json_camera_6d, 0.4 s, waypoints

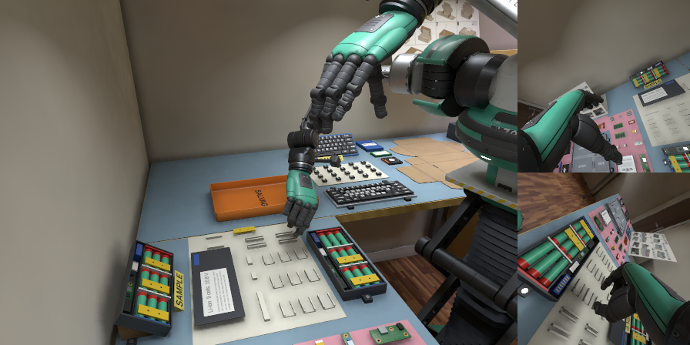R 86 135 805, -33 89 30, 24 39 -89, 14, tips 15 26 124, 15 68 126, 7 43 74, -10 40 66, -21 39 59. L 130 -81 467, 3 91 41, 90 -20 39, 96, tips 15 12 123, 21 -106 124, 4 -106 125, -13 -107 122, -28 -104 102. Base. Camera 531, -3 -91 -41
{"right": {"position": [0.086, 0.135, 0.805], "rotation": [0.912, 0.225, 0.343, 0.238, 0.390, -0.890], "gripper": 0.014, "thumb": [0.015, 0.026, 0.124], "index": [0.015, 0.068, 0.126], "middle": [0.007, 0.043, 0.074], "ring": [-0.010, 0.040, 0.066], "little": [-0.021, 0.039, 0.059]}, "left": {"position": [0.130, -0.081, 0.467], "rotation": [-0.437, -0.360, 0.824, 0.899, -0.201, 0.389], "gripper": 0.096, "thumb": [0.015, 0.012, 0.123], "index": [0.021, -0.106, 0.124], "middle": [0.004, -0.106, 0.125], "ring": [-0.013, -0.107, 0.122], "little": [-0.028, -0.104, 0.102]}, "base": [0.000, 0.000, 0.000]}

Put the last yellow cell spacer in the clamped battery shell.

{"right": {"position": [-0.049, 0.126, 0.885], "rotation": [0.963, 0.070, 0.261, 0.216, 0.385, -0.897], "gripper": 0.014, "thumb": [0.015, 0.026, 0.124], "index": [0.015, 0.067, 0.126], "middle": [0.007, 0.043, 0.074], "ring": [-0.010, 0.040, 0.066], "little": [-0.022, 0.039, 0.059]}, "left": {"position": [0.130, -0.080, 0.467], "rotation": [-0.437, -0.360, 0.824, 0.899, -0.201, 0.389], "gripper": 0.096, "thumb": [0.015, 0.012, 0.123], "index": [0.021, -0.106, 0.124], "middle": [0.004, -0.106, 0.125], "ring": [-0.013, -0.107, 0.122], "little": [-0.028, -0.104, 0.102]}, "base": [0.000, 0.000, 0.000]}
